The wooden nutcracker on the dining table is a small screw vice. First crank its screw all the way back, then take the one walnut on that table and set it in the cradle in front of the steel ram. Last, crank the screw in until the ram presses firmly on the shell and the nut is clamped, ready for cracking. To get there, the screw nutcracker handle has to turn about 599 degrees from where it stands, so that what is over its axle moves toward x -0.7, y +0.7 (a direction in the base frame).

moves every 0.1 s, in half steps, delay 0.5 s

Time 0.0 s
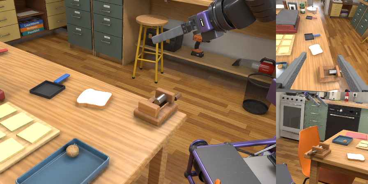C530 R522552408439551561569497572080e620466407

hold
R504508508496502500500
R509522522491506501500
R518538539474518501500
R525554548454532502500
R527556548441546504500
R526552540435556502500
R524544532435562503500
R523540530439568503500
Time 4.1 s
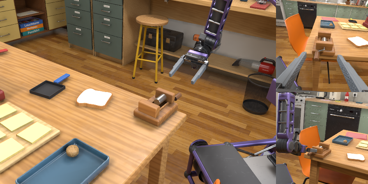C530 R547608460445534423419501558080e586506474

R501520492441526442500
R503520493431526434500
R503520493427524432500
R501518492428520430500e481554512
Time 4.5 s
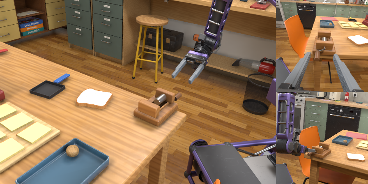C530 R547609460445533423421508560052e586507474

R501518492428516430500
R501518492428514430500e497548520
R502518494428512428500e515544533
R501516492428508428500e525538537
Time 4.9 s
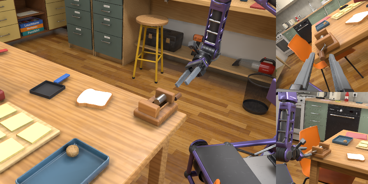C530 R547614458444523421448564556036e583515477

R498516489429504427500e517538528
R493512485431504423500e514528520
R488508481434502420500e499516504
R489504479436500419500e485508490
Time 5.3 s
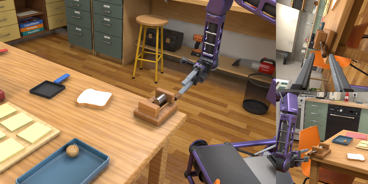C530 R548618457442510419497599514036e580527481

R483502477439498417500
R483500477454500436500
R482500474475500465464
R486500480490500486500
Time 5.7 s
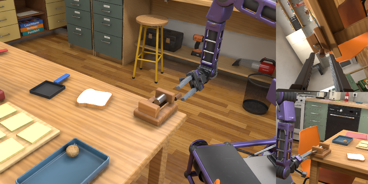C530 R547621454442501419549579465036e584534487

hold
hold
hold
hold
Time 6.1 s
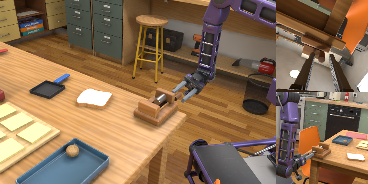C530 R543621449442500419578528444036e580535484

R496506500517500523500
R492512505534500547500
R486514508549500568500
R482514513559500582500
R480510514565500588500
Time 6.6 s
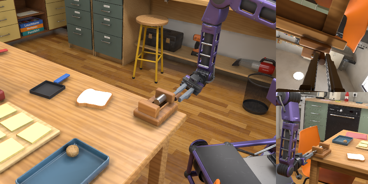C530 R542621447442500419579524443017e578535483

R477506515566502591500
R477502515565502590500
R479496516565502590500
R480492514566502591500
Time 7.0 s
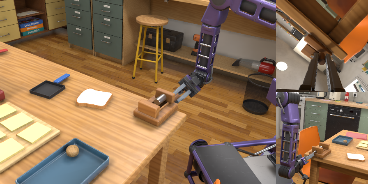C530 R540623449442500419562565456017e579536484

R482488513566502591500
R486484510566502591500
R486480508566502591500e511484504
R492476505566502591500
